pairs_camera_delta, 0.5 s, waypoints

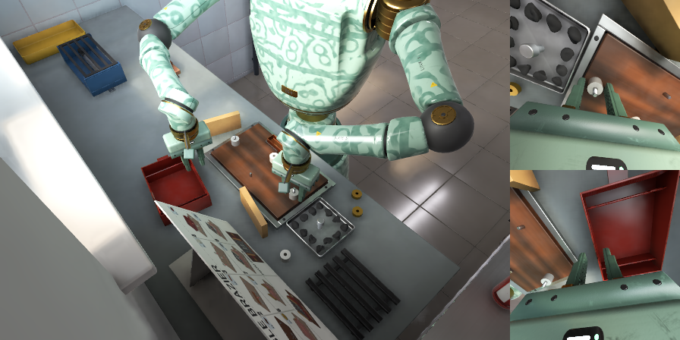R -166 -19 980, 4 62 79, -89 38 -25, 30. L 105 61 955, 5 62 78, -81 -43 40, 36. Base. Camera 828, -5 -62 -78

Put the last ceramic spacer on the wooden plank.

R: position x=+0 y=+0 z=+0 | L: position x=-5 y=-3 z=-52 rotation rx=-0.3 ry=-3.6 rz=-4.6 grip=+8 | base forward=+0 left=+0 turn_left=+0.0
